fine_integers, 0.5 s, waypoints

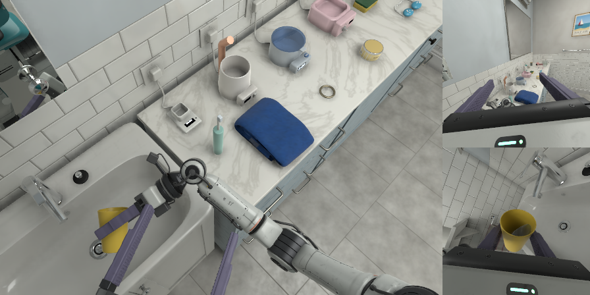R 607 50 986, 21 93 -29, 25 -34 -91, 68. L 401 -65 1303, 46 -89 -7, -89 -46 7, 128. Camera 289 -16 1791, 32 -33 -89, -69 -72 2
60690,5033,98609,-18819,-1020,-3767,6804,40092,-6509,130292,16298,-9203,14569,12800

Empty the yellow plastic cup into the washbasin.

60688,5014,98871,-17423,3214,-497,6214,40075,-6534,130310,16295,-9206,14569,12800
